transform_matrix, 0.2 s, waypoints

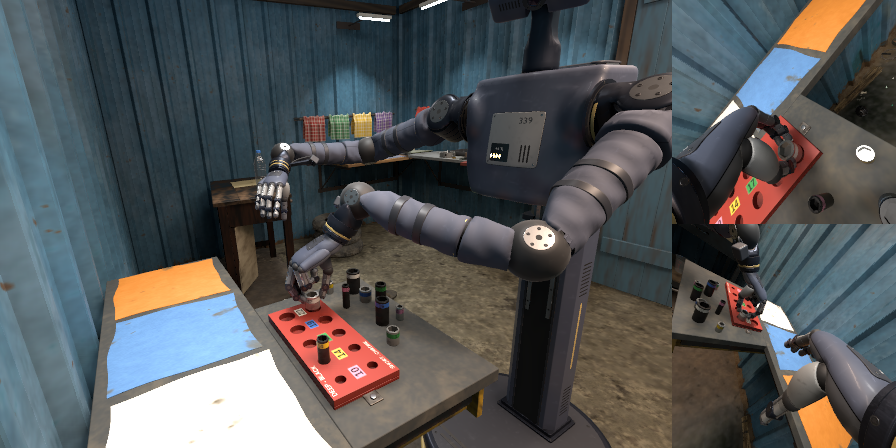R 527 -407 952, 20 28 -94, 53 77 34, 96, tips 15 -12 123, 21 106 124, 4 106 125, -13 107 122, -28 104 102. L 576 -117 851, 0 0 -100, -94 34 0, 24, tips 14 -27 124, 24 -65 125, 6 -66 125, -10 -43 56, -22 -41 51. Base. Camera 850 501 1207, -46 -84 -29, -87 50 -5
right matrix: -0.822 0.535 0.198 0.527 0.570 0.773 0.279 -0.407 -0.004 0.342 -0.940 0.952; gripper: 0.096; thumb: 0.015 -0.012 0.123; index: 0.021 0.106 0.124; middle: 0.004 0.106 0.125; ring: -0.013 0.107 0.122; little: -0.028 0.104 0.102
left matrix: -0.342 -0.940 -0.002 0.576 -0.940 0.342 0.001 -0.117 -0.001 0.002 -1.000 0.851; gripper: 0.024; thumb: 0.014 -0.027 0.124; index: 0.024 -0.065 0.125; middle: 0.006 -0.066 0.125; ring: -0.010 -0.043 0.056; little: -0.022 -0.041 0.051
base: 0.000 0.000 0.000

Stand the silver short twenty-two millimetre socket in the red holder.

right matrix: -0.822 0.534 0.198 0.527 0.570 0.773 0.279 -0.407 -0.004 0.342 -0.940 0.952
left matrix: -0.342 -0.940 -0.001 0.576 -0.940 0.342 0.002 -0.118 -0.001 0.002 -1.000 0.846; gripper: 0.009; thumb: 0.015 -0.044 0.119; index: 0.022 -0.056 0.122; middle: 0.006 -0.058 0.122
